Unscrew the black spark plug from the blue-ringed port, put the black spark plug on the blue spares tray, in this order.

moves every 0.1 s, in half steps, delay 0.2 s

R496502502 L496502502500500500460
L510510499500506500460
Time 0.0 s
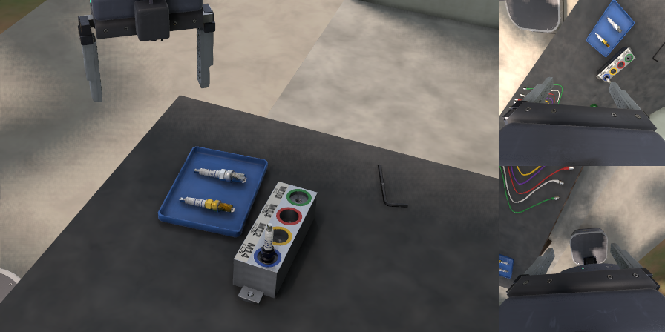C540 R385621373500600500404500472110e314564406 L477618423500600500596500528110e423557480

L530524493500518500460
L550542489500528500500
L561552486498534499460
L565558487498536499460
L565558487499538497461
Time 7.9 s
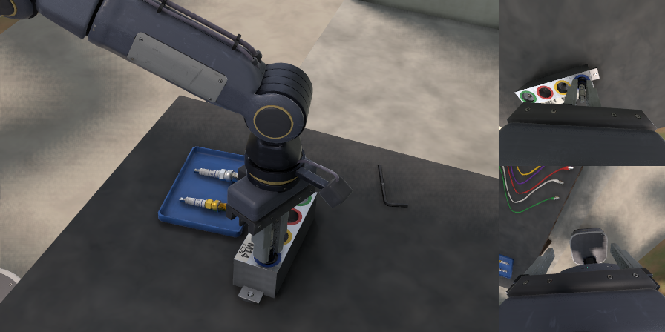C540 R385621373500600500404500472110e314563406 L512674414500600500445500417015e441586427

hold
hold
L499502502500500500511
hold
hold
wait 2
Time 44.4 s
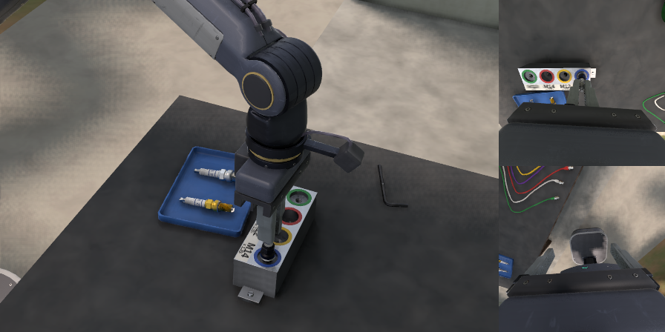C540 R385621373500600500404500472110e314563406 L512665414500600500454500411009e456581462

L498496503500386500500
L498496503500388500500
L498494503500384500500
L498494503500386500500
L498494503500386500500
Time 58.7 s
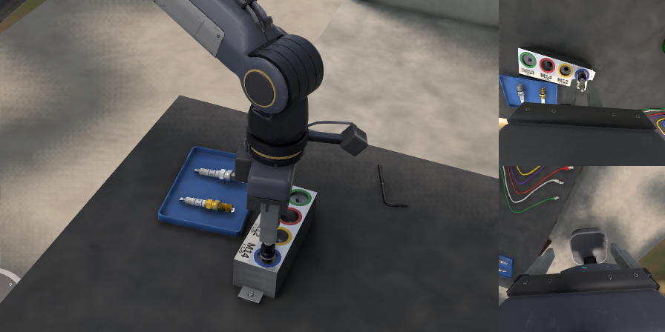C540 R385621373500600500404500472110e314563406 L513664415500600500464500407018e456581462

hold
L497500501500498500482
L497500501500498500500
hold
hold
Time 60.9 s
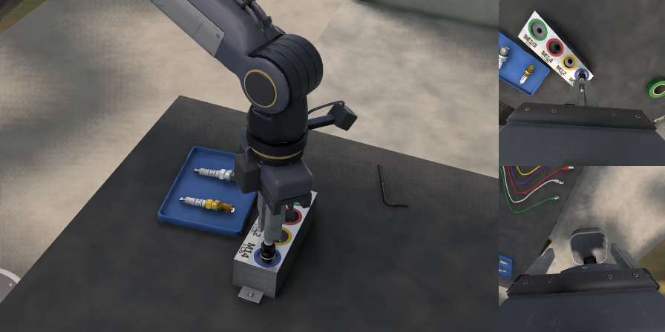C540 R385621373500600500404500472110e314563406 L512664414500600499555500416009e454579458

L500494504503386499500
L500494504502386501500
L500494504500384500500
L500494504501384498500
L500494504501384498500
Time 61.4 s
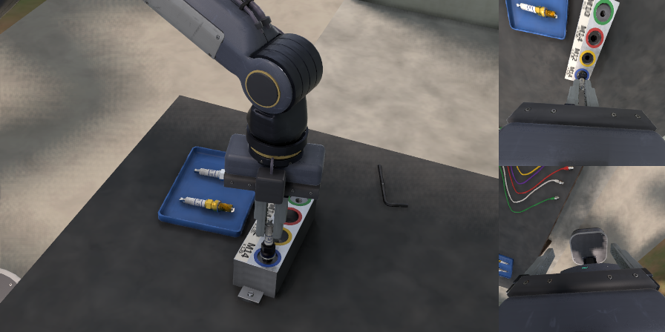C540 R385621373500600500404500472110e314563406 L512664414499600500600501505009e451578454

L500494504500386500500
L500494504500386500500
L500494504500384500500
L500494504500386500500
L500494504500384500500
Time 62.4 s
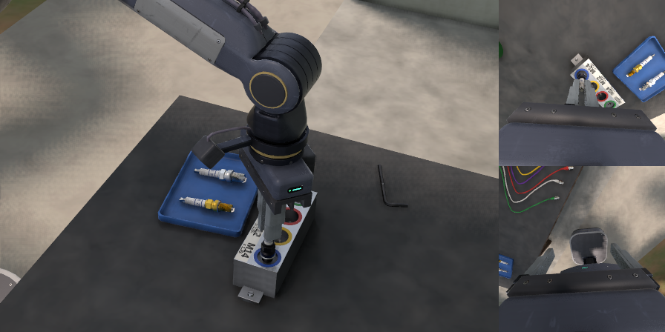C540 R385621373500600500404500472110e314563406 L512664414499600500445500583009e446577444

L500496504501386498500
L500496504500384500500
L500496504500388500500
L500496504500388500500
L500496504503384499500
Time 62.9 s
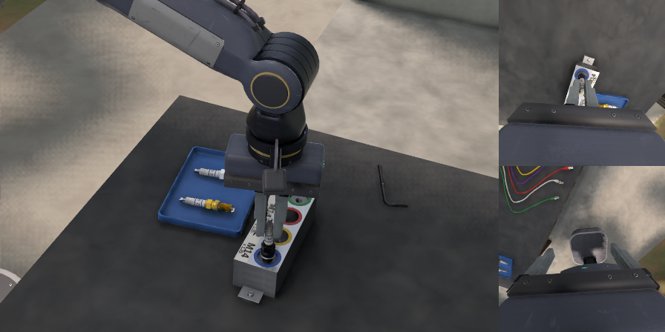C540 R385621373500600500404500472110e314563406 L512664414500600499400500495009e443578438

L500496504503386499500
L500496504500392500500
L500496504500430500500
hold
hold
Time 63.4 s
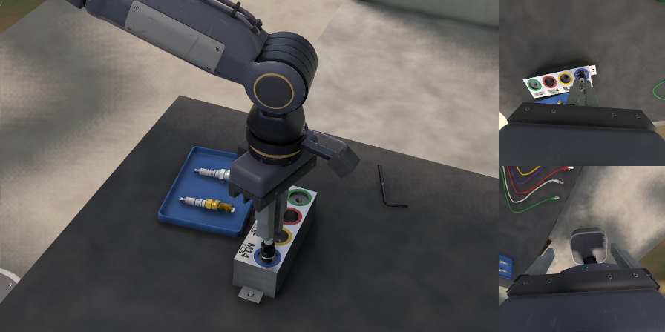C540 R385621373500600500404500472110e314563406 L512664414500600499449499414009e441580432

hold
L500498504501498498510
L500500504501506498509
L500502504501546498500
L500502504500588500500
L500502504500608500500
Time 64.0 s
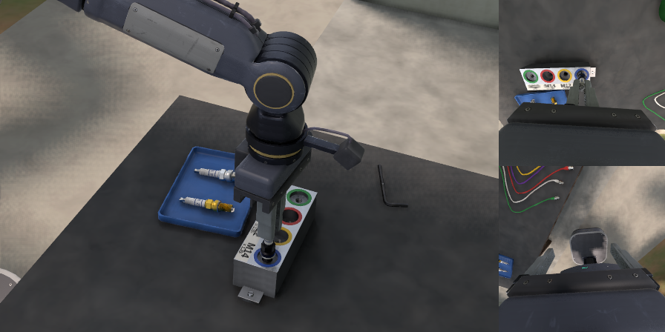C540 R385621373500600500404500472110e314563406 L512664414500600500442500419013e441580433

L497500501500616500500
L497498501500614500500
L498500499500612500500
L497500501498612499500
L497500501498612499500
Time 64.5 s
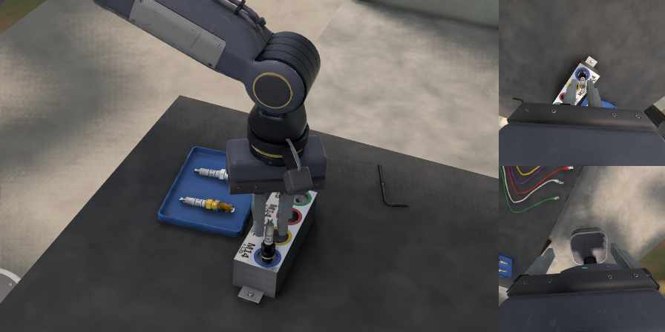C540 R385621373500600500404500472110e314563406 L513664415500600500400500508018e444579439

L497500501500610500500
L499500502500614500500
L497500501500614500500
L496500502500612500500
L497500501498614499500
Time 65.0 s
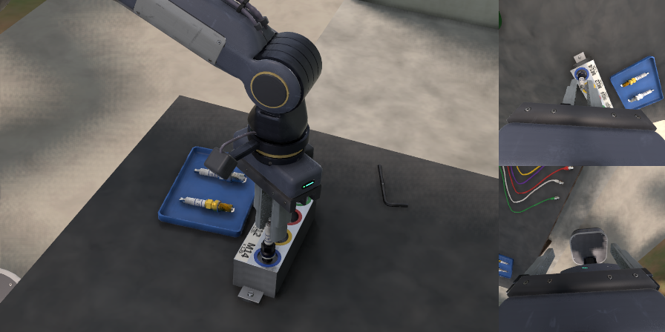C540 R385621373500600500404500472110e314563406 L513664415500600500457500590018e447578445

L497500501498614499500
L497500501500612500500
L497502501500612500500
L499502502500612500500
L498500503501614498500
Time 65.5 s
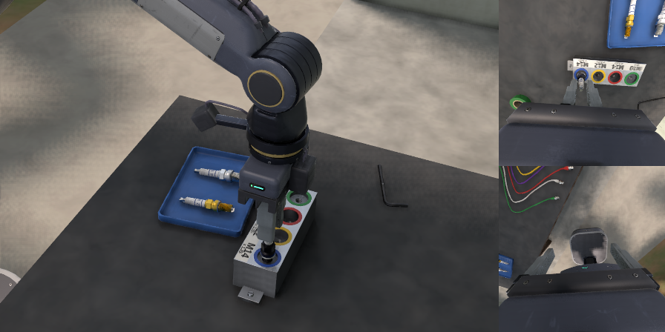C540 R385621373500600500404500472110e314563406 L513664415500600500556500583018e449578451

L497500501501614498500
L497500501500614500500
L499500502500610500500
L497500501498612499500
L496500502500614500500
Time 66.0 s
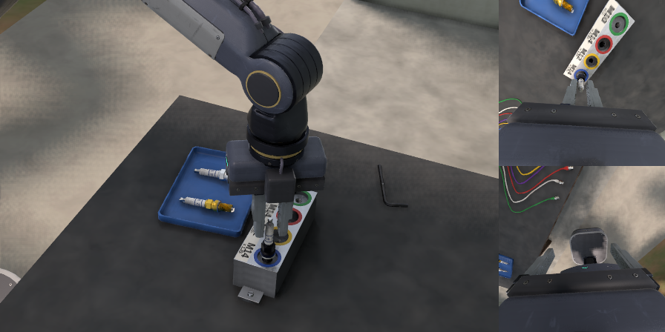C540 R385621373500600500404500472110e314563406 L513664415500600500600500493018e452578455

L498500503500612500500
L497500501500612500500
L497500501500612500500
L497500501498614499500
L499500502498612499500
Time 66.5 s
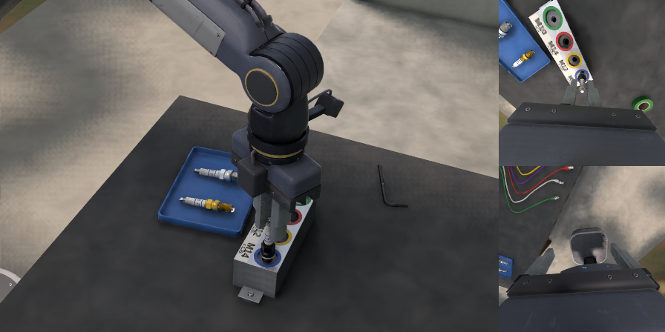C540 R385621373500600500404500472110e314563406 L513664415500600500543500410018e454580459

L499500502500610500500
L497502501500606500500
L496502502500566500500
hold
hold
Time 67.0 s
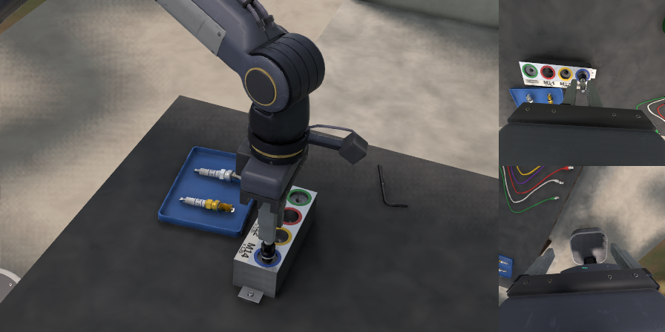C540 R385621373500600500404500472110e314563406 L513664415500600500455500410018e456581463

L497500501498500499482
hold
hold
hold
hold
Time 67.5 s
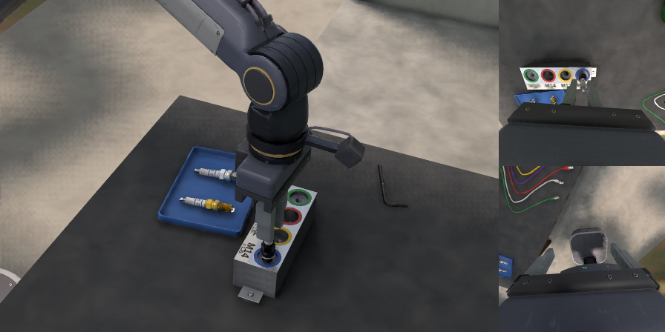C540 R385621373500600500404500472110e314563406 L512664414500600499454499411010e456581463

hold
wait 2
L500498504503454499500
L500498504502406501500
L500496504500386500500
L500496504501386498500
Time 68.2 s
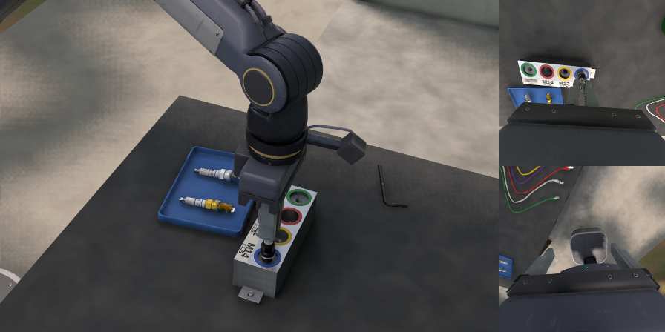C540 R385621373500600500404500472110e314563406 L512664414499600500485500401009e456581462

L500494504501386498500
L500494504500384500500
L500494504500386500500
L500494504503384499500
L500494504503384499500
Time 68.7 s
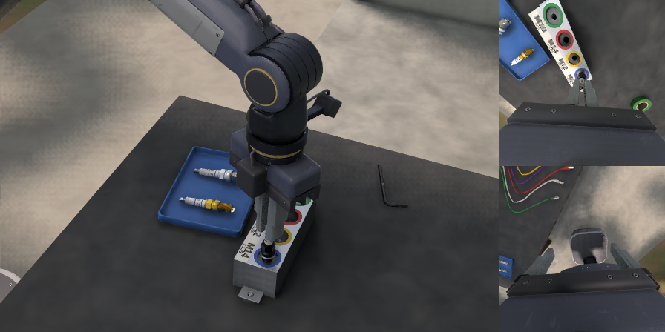C540 R385621373500600500404500472110e314563406 L512664414500600499577500437009e453579458

L500494504500382500500
L500494504500384500500
L500494504500384500500
L500494504503384499500
L500494504502386501500
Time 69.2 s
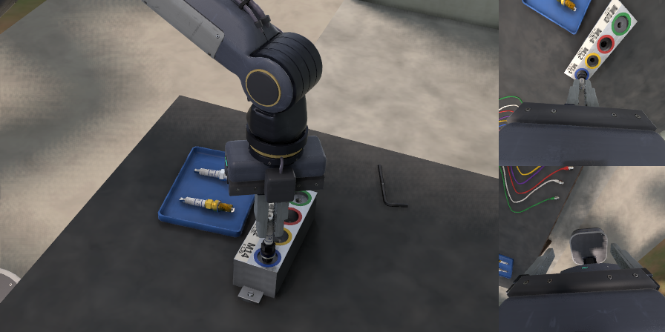C540 R385621373500600500404500472110e314563406 L512664414500600499593500536009e450578453

L500494504500386500500
L500494504501384498500
L500494504501386498500
L500494504500384500500
L500494504500386500500
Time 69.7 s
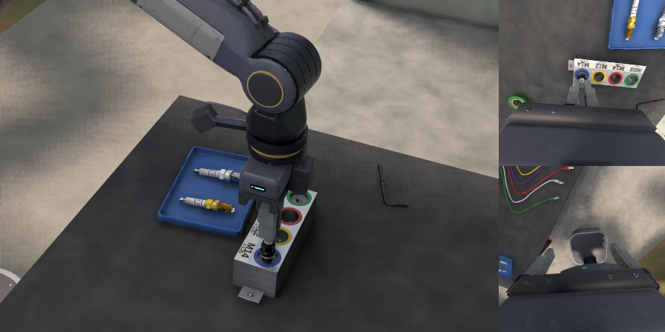C540 R385621373500600500404500472110e314563406 L512664414500600500515500599009e448577448

L500494504500384500500
L500494504500384500500
L500494504500388500500
L500494504501386498500
L500494504501384498500
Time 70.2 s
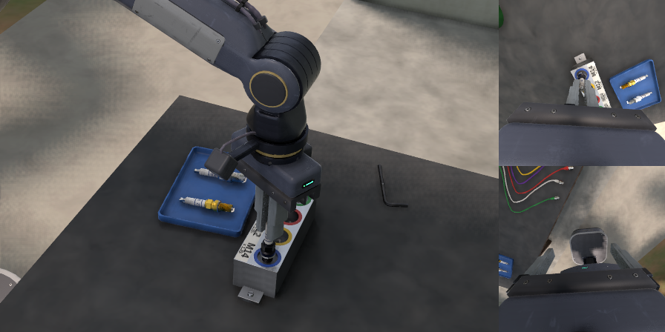C540 R385621373500600500404500472110e314563406 L512664414500600499423500564009e445577443

L500494504500384500500
L500494504500386500500
L500494504502382501500
L500494504503386499500
L500494504503386499500
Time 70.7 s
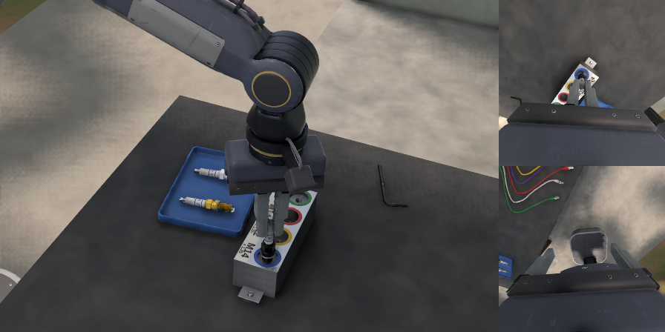C540 R385621373500600500404500472110e314563406 L512664414499600499407499464009e443579437

L500494504501392498500
L501494506501432498500
L501494506500474500500
hold
hold
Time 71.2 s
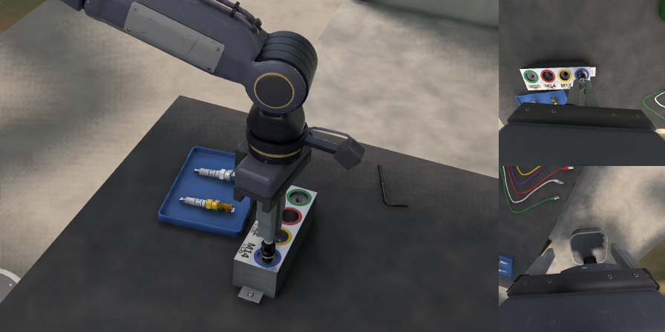C540 R385621373500600500404500472110e314563406 L512664414500600500453500412009e441580432

L500498504501498498510
L500500504501506498509
L500500504501546498500
L501502506500588500500
L501502503500610500500
L497500501500612500500
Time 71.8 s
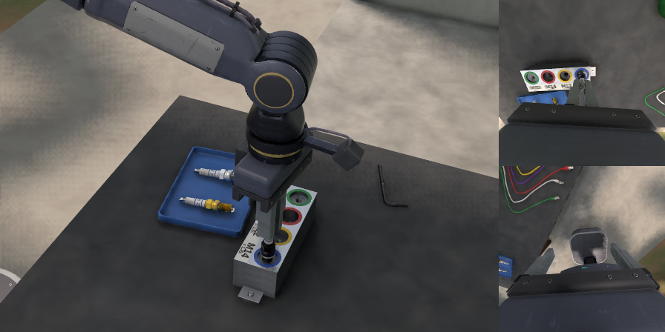C540 R385621373500600500404500472110e314563406 L512664415500600500435500424019e442580434

L497498501498614499500
L497500501498614499500
L497500501500614500500
L497500501500612500500
L497500501500612500500
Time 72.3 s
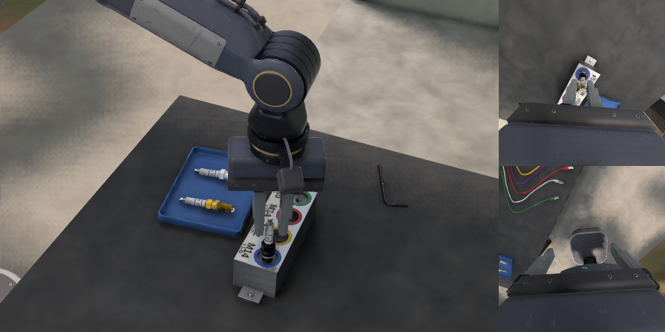C540 R385621373500600500404500472110e314563406 L513664415500600500402500518018e445578441

L498500503498614499500
L499500502498612499500
L497500501500612500500
L497500501501614498500
L497500501500614500500
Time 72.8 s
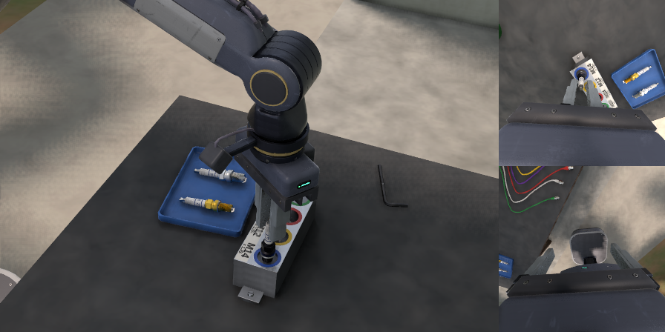C540 R385621373500600500404500472110e314563406 L513664415500600500466500594018e447577446

L497500501500612500500
L497500501500614500500
L496500502500612500500
L499500502500612500500
L499500502498612499500
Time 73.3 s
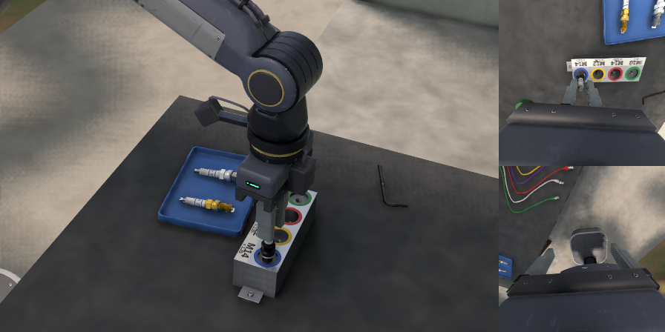C540 R385621373500600500404500472110e314563406 L513664415500600500565500576018e450578452

L497500501498614499500
L496500502500612500500
L497500501501612498500
L497502501501610498500
L497500501500614500500
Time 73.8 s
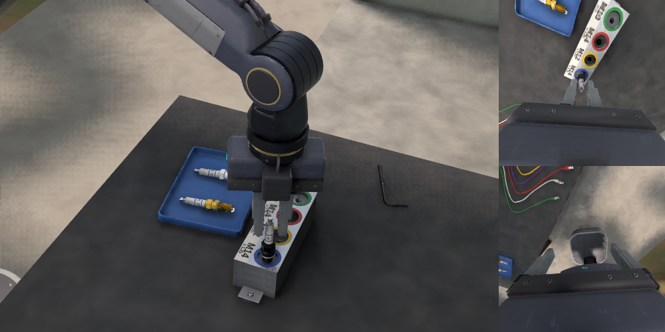C540 R385621373500600500404500472110e314563406 L513664415500600500598500482018e452578456

L499500502500612500500
L499500502500614500500
L496502502500612500500
L497500501498614499500
L497500501498612499500
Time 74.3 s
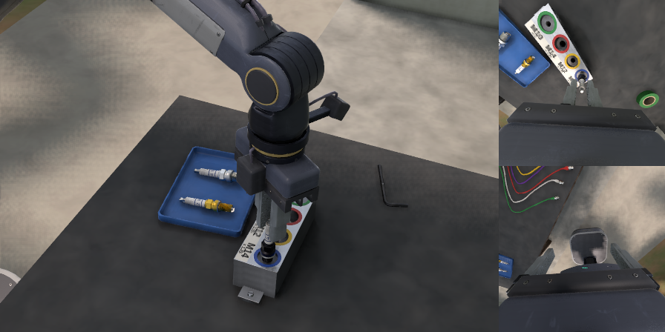C540 R385621373500600500404500472110e314563406 L513664415500600500534500406018e455580460

L499500502500606500500
L498500503500566500500
L497500501
hold
L497500501500500500482
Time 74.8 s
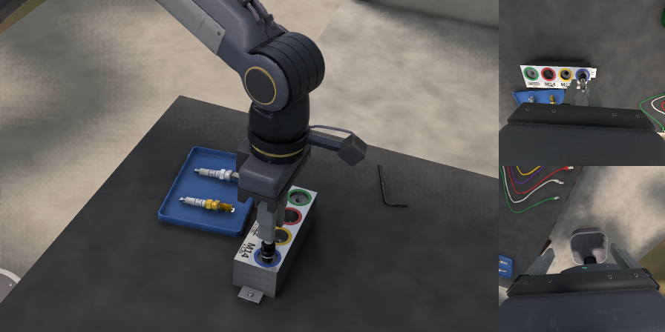C540 R385621373500600500404500472110e314563406 L513664415500600500454500411018e456581463

hold
hold
hold
hold
hold
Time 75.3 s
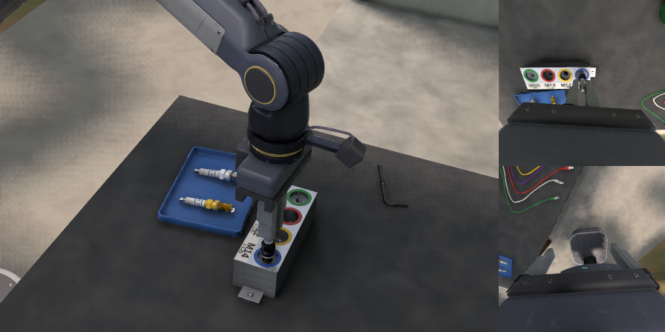C540 R385621373500600500404500472110e314563406 L513664414500600500454500411009e456581463

L500502504
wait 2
L500500504501452498500
L500500504501406498500
L500498504500386500500
L500498504500386500500
L500496504500386500500
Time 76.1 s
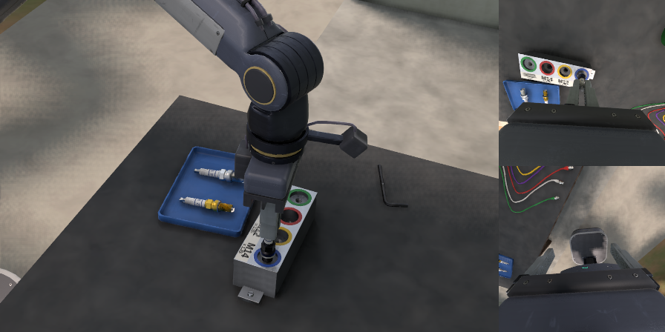C540 R385621373500600500404500472110e314563406 L513664414500600500495500400009e455580461

L500496504500384500500
L500496504503384499500
L500496504503384499500
L500496504500386500500
L500496504500384500500
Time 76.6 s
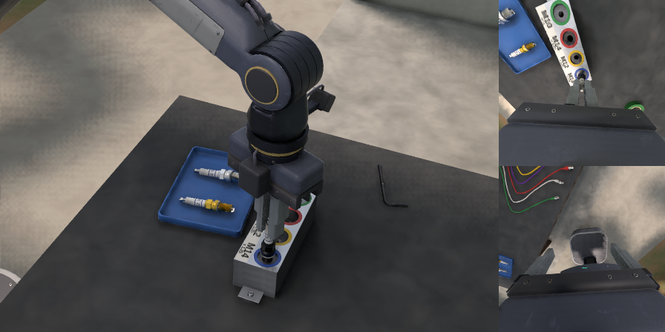C540 R385621373500600500404500472110e314563406 L512664414500600500584500446009e453579457

L501496503501388498500
L501496503501386498500
L501496503500386500500
L501496503500384500500
L501496503500386500500
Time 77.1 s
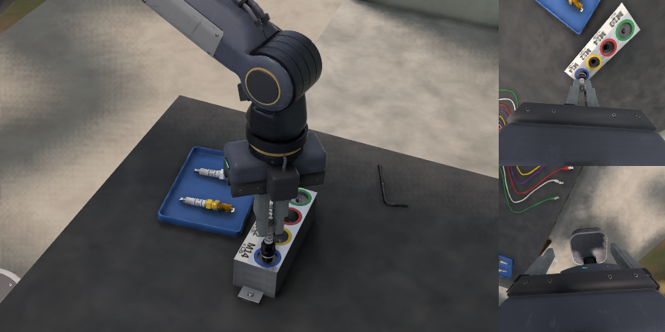C540 R385621373500600500404500472110e314563406 L512664414500600500589500546009e450577452

L502496504500384500500
L502496504501386498500
L502496504501384498500
L502496504500386500500
L502496504500386500500
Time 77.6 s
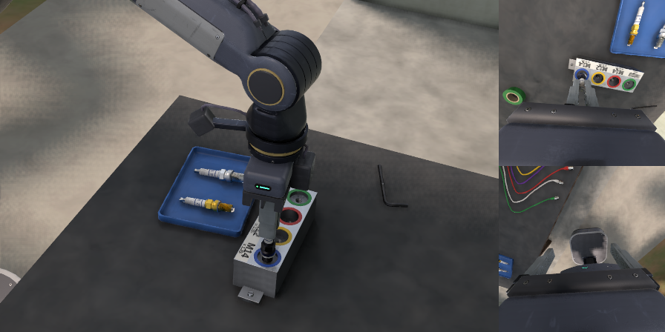C540 R385621373500600500404500472110e314563406 L512663414500600500505500600009e447577447

L501496506501384498500
L501496506501386498500
L501496506501386498500
L501496506501386498500
L501496506501384498500
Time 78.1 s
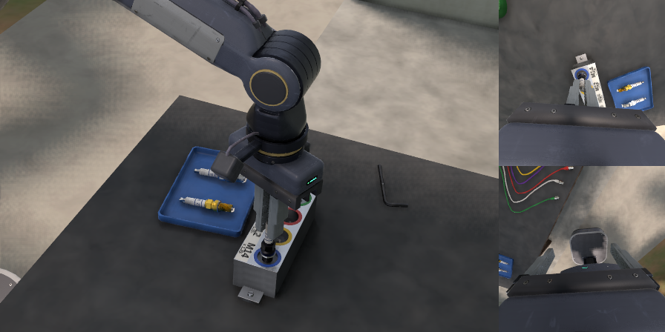C540 R385621373500600500404500472110e314563406 L512663414499600499416500555009e445578442

L501496506503384499500
L501496506502386501500
L501496506500386500500
L501496506501384498500
L501496506503394499500
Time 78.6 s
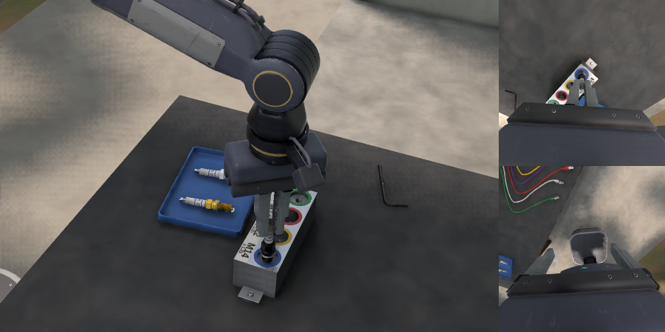C540 R385621373500600500404500472110e314563406 L512663414499600499411499454009e442579436

L500496504501432498500
hold
hold
hold
L500500504500498500510
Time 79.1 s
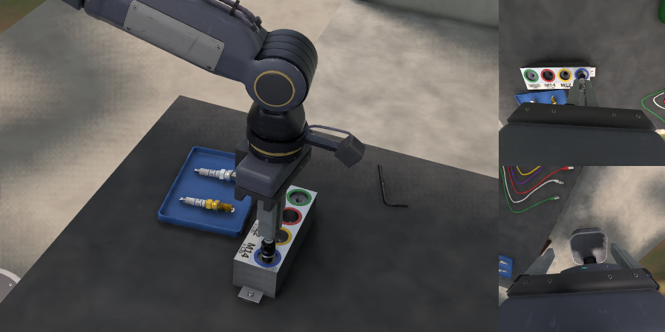C540 R385621373500600500404500472110e314563406 L512663414500600500453500412009e440580432

L500502504500506500509
L500502504501546498500
L500502504501588498500
L498502503500610500500
L499500502500612500500
L497500501500616500500
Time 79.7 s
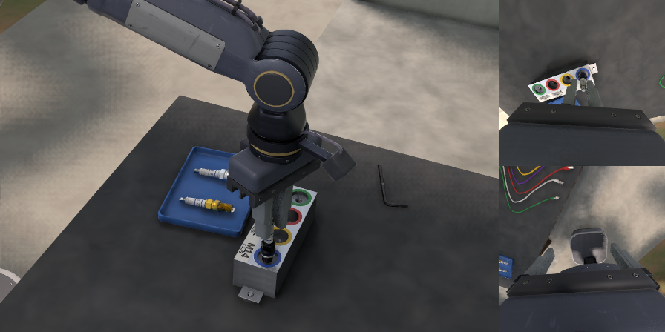C540 R385621373500600500404500472110e314563406 L513664415500600500415500447018e442579436

L497500501500614500500
L497500501498612499500
L497500501498610499500
L496500502500612500500
L499500502500612500500
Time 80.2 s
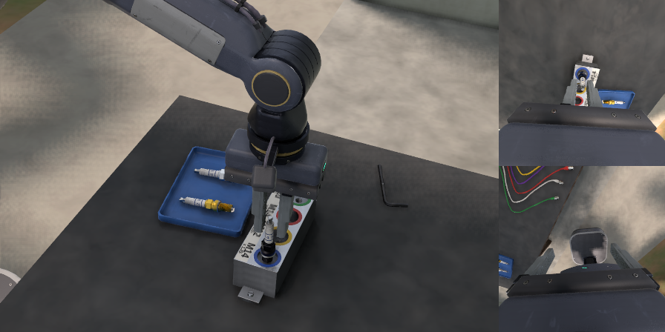C540 R385621373500600500404500472110e314563406 L513664415500600500412500548018e445578442

L497500501500612500500
L497500501500612500500
L497500501500612500500
L499500502498614499500
L497500501498614499500
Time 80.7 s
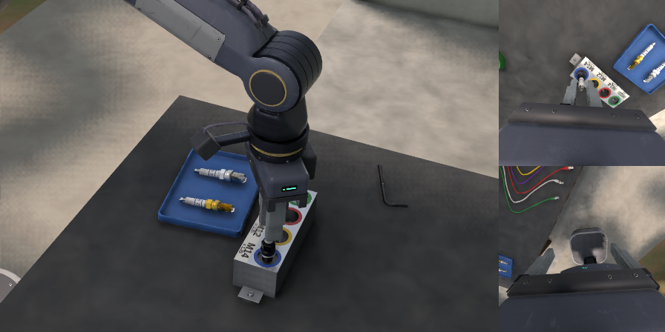C540 R385621373500600500404500472110e314563406 L513664415500600500497500600018e448577448

L496500502500612500500
L497500501501612498500
L499500502501612498500
L497500501500612500500
L498500503500610500500
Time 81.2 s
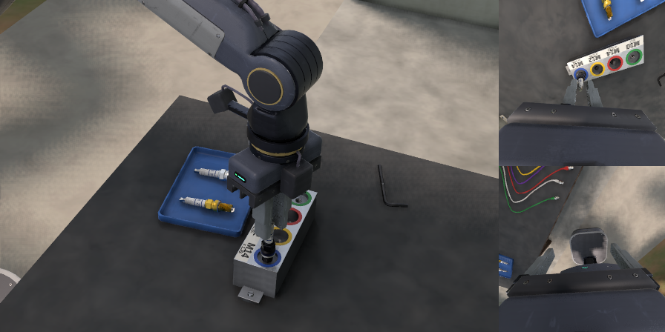C540 R385621373500600500404500472110e314563406 L513664415500600500586500552018e450578453

L496500502500614500500
L497502501500612500500
L497502501500614500500
L499500502500614500500
L497500501498614499500
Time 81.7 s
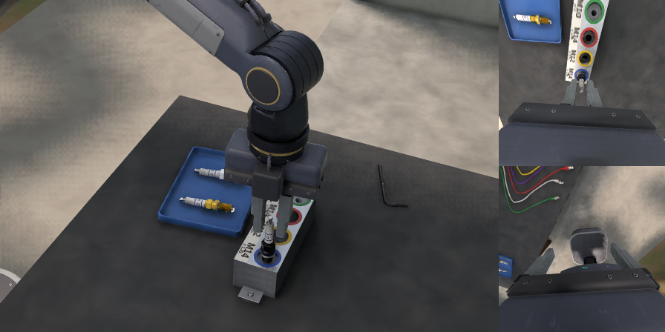C540 R385621373500600500404500472110e314563406 L513664415500600500588500453018e453579457

L497500501498610499500
L496500502500614500500
L499500502500614500500
L497502501498614499500
L497502501498606499500
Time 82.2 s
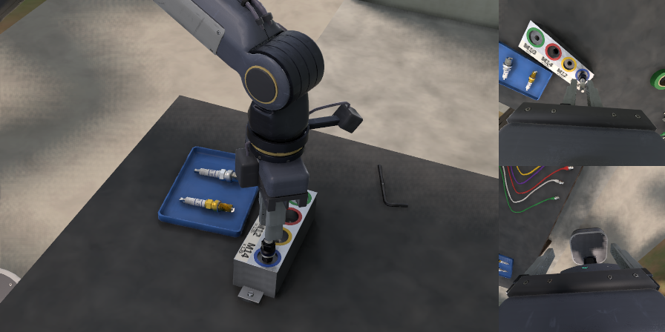C540 R385621373500600500404500472110e314563406 L513663415500600500503500400018e455580461

L498500503501566498500
L499500502500524500500
L497500501500504500500
L497500501500500500482
hold
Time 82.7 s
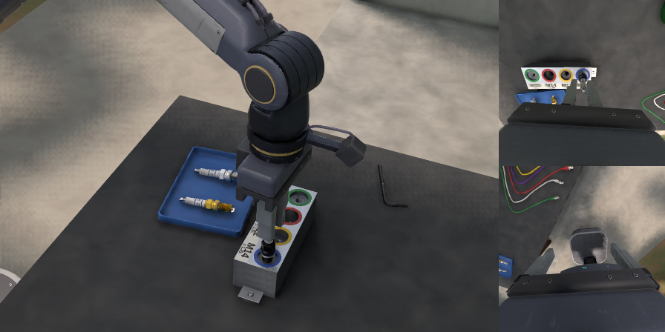C540 R385621373500600500404500472110e314563406 L513664415500600500454500411018e456581463

hold
hold
hold
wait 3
L500500504500454500500
L500498504500406500500
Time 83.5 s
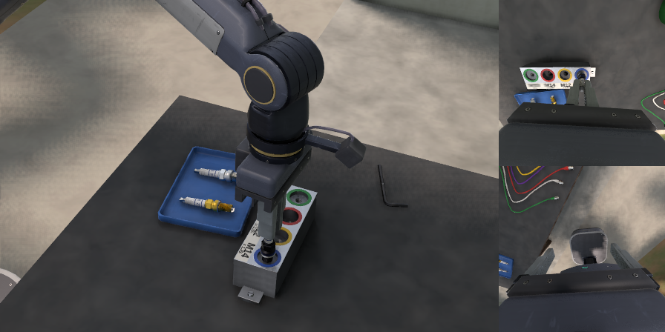C540 R385621373500600500404500472110e314563406 L513664414500600500454500411009e456581463

L500498504501386498500
L500496504501384498500
L500496504500384500500
L500496504500386500500
L500494504500384500500
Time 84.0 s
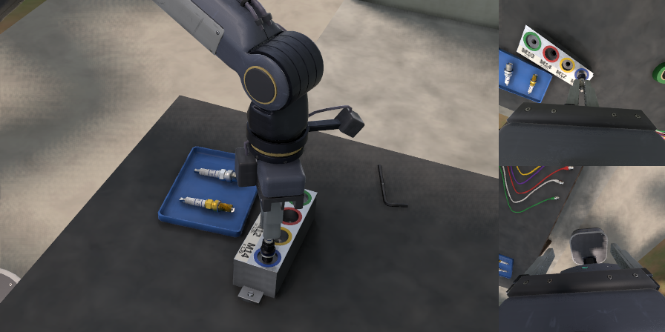C540 R385621373500600500404500472110e314563406 L513663414500600500536500407009e454579459

L500494504500384500500
L500494504503386499500
L500494504503384499500
L500494504500386500500
L501494503500386500500
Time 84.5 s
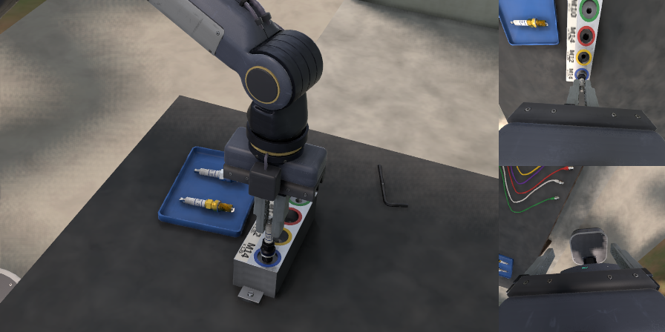C540 R385621373500600500404500472110e314563406 L512663414500600500599500485009e451578455

L501494503500386500500
L501494503501382498500
L501494503501384498500
L502494504500386500500
L502496504500386500500
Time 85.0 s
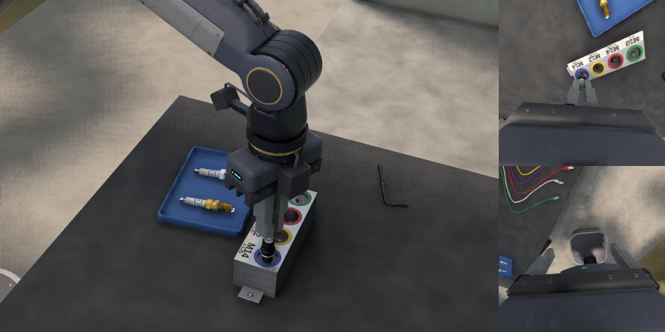C540 R385621373500600500404500472110e314563406 L512663414500600500562500578009e449577450

L501496506501386498500
L501496506501386498500
L501496506501386498500
L501496506501384498500
L501496506501384498500
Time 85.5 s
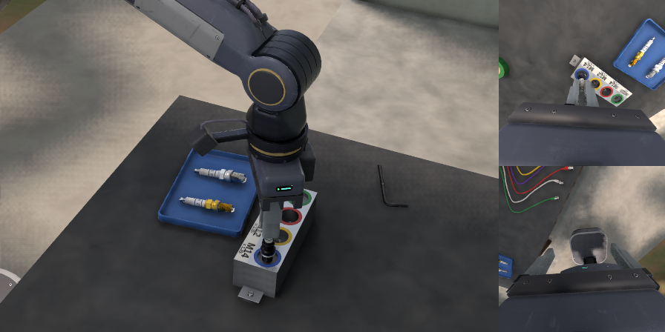C540 R385621373500600500404500472110e314563406 L512663414499600500464500593009e446577445

L501496506501384498500
L501496506500386500500
L501496506500384500500
L501496506503384499500
L500496507503388499500
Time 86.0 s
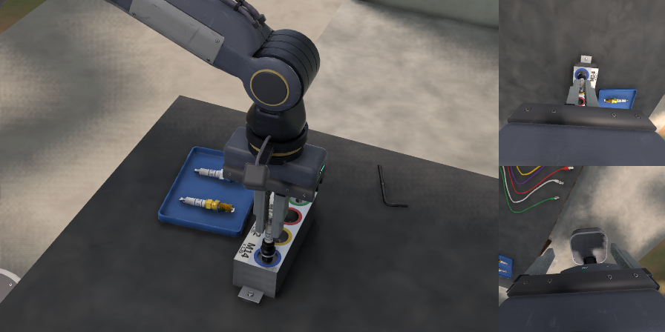C540 R385621373500600500404500472110e314563406 L512663414499600499401500515009e444578440

L500496507501386498500
L500496507501386498500
L500496507502390501500
L498496506502432501500
L500496504501474498500
